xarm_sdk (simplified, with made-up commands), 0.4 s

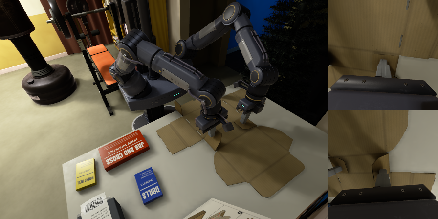R 589 -4 56, 0 14 -99, 5 -99 -14, 0. L 580 181 21, 1 -14 -99, -5 99 -14, 0. Base. Camera 905 -318 611, -67 26 -69, 44 89 -9
right.set_servo_cartesian([588.8, -4.0, 55.7, -172.1, -0.2, 3.0])
right.set_gripper_position(0)
left.set_servo_cartesian([580.4, 181.1, 20.7, -172.0, 0.2, -176.8])
left.set_gripper_position(0)
base.move(0.0, 0.0, 0.0)

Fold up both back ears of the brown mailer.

right.set_servo_cartesian([588.1, 16.6, 23.0, -171.9, -0.2, 3.0])
left.set_servo_cartesian([579.9, 188.6, 33.0, -173.4, 0.0, -176.9])
left.set_gripper_position(1)
base.move(0.0, 0.1, 0.0)
